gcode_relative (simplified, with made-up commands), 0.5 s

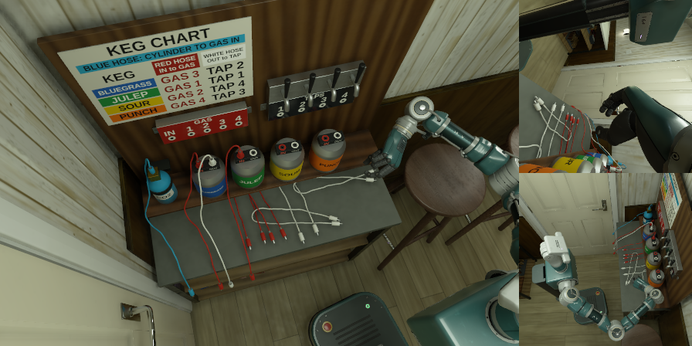R 512 -91 1058, 19 68 -71, -89 42 17, 26, tips 15 26 125, 24 67 125, 6 67 125, -10 40 66, -21 39 59. Base. Camera 210 422 2057, 39 -18 -91, -41 -91 0

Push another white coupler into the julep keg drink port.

G91 G1 X-5.2 Y-60.4 Z-11.5 A-17.6 B2.7 C3.5 S26.4
